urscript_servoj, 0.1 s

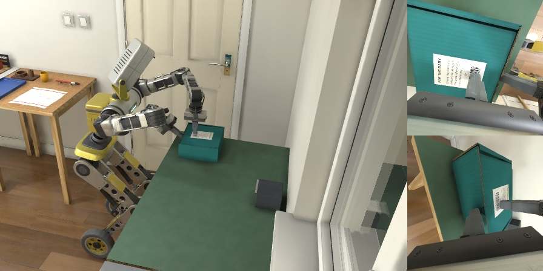R joints 113 12 -104 135 55 -90 29, 372 5 70, 76 11 -64, 63 9 77, 0. L joints 112 12 -98 82 111 -90 -23, 451 6 105, 1 0 -100, -100 2 -1, 0. Torso joints 221. Base. Camera 793 -1731 1124, -14 85 -51, 98 19 5
servoj([1.9799, 0.2115, -1.8137, 2.3550, 0.9524, -1.5676, 0.5142]) # right
rq_move(255) # right
servoj([1.9620, 0.2135, -1.7106, 1.4270, 1.9432, -1.5727, -0.4017]) # left
rq_move(255) # left
set_torso([0.221])
set_base([0.000, 0.000, 0.0000])

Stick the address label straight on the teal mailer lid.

rq_move(248) # right
servoj([1.9491, 0.1734, -1.7067, 1.3202, 1.9351, -1.5957, -0.4633]) # left
set_base([0.000, 0.000, 0.0002])
